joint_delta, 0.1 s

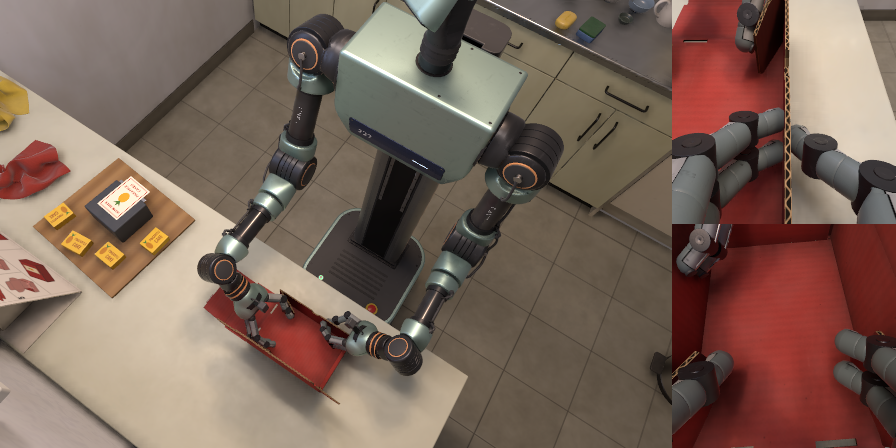R joints 15 -3 76 44 -89 3, 508 -46 48, 3 73 -68, 100 -4 0, 65, tips 0 -42 145, 12 41 146, -12 41 147. L joints 2 1 89 53 -91 -3, 432 57 47, 0 -79 -61, -100 3 -5, 0, tips 0 8 144, 12 -6 146, -12 -5 146. Torso joints 783. Base. Camera 715 147 1244, -40 -17 -90, -53 84 8

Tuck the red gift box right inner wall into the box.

R496535579525445546501t500499500i500500500m500500500 L501500495500500498500t500480489i500518490m500517492 B500500500
